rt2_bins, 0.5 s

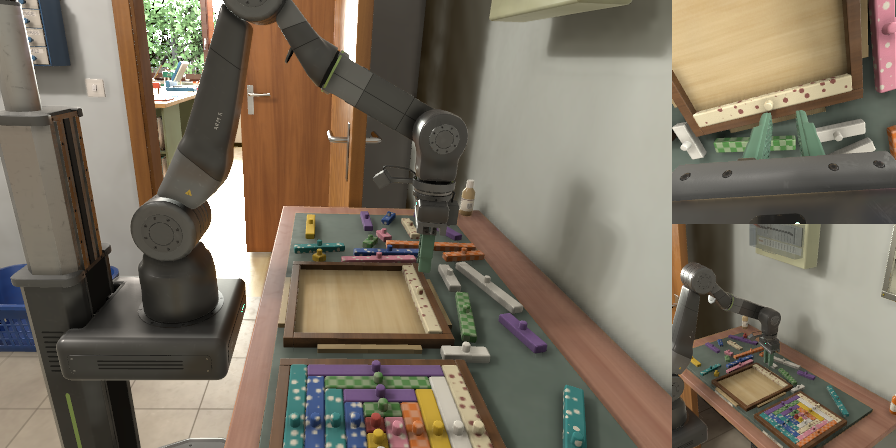R 525 -86 92, 0 0 -100, 18 98 0, 26. Base. Camera 326 -777 427, 5 93 -36, 100 -4 4

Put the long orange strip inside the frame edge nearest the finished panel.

0 143 174 133 128 128 53 195 128 128 128
